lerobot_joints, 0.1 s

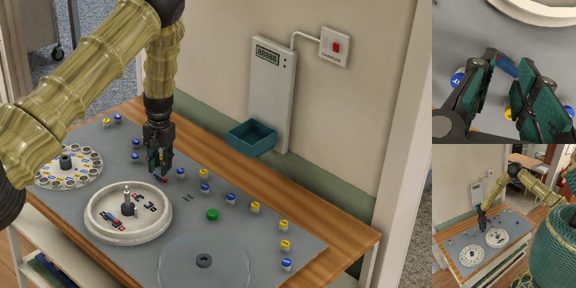R joints 114 0 22 93 -43 -31 34, 753 -28 65, 0 0 -100, -23 97 0, 27. Torso joints 705. Base. Camera -396 -1066 1243, 66 48 -58, 60 -80 2
{"j1.pos": 114.4, "j2.pos": 0.5, "j3.pos": 22.4, "j4.pos": 92.9, "j5.pos": -42.8, "j6.pos": -30.6, "j7.pos": 34.4, "grip.pos": 24, "t1.pos": 704.5, "forward.pos": 0.0, "left.pos": 0.0, "turn_left.pos": 0.0}

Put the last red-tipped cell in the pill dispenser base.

{"j1.pos": 115.4, "j2.pos": -2.5, "j3.pos": 19.1, "j4.pos": 92.9, "j5.pos": -35.1, "j6.pos": -28.3, "j7.pos": 48.5, "grip.pos": 24, "t1.pos": 704.5, "forward.pos": 0.2, "left.pos": 0.0, "turn_left.pos": 0.0}
